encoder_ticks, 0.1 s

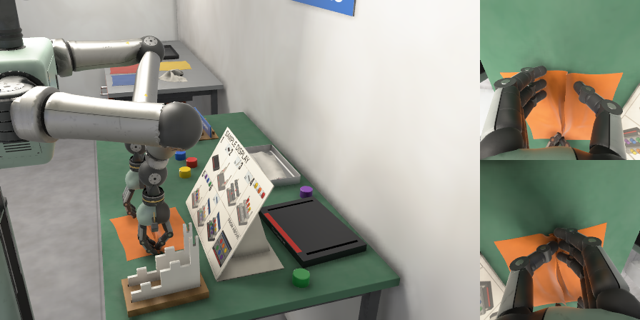R joints 91 27 -124 123 -60 -13 1, 343 -130 838, -6 0 -100, -100 1 6, 0, tips 0 -11 143, 23 0 146, 0 5 147, -23 0 145. L joints 93 15 -125 123 -59 -14 12, 333 70 846, -1 0 -100, 100 0 -1, 44, tips 0 32 145, 23 -30 147, 0 -30 147, -23 -30 147. Torso joints 788. Base. Camera 265 -1223 1617, 27 86 -43, 96 -29 1
3079,2360,635,3442,1362,1895,2058,0,0,-11,143,23,0,146,0,5,147,-23,0,145,3108,2217,628,3445,1381,1884,2190,44,0,32,145,23,-30,147,0,-30,147,-23,-30,147,788,0,0,2048

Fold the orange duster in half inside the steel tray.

3076,2359,633,3438,1365,1891,2055,1,0,-9,142,23,1,146,0,-1,145,-23,0,145,3109,2211,623,3450,1383,1876,2200,44,0,31,145,23,-29,147,0,-30,146,-23,-30,147,788,0,0,2048
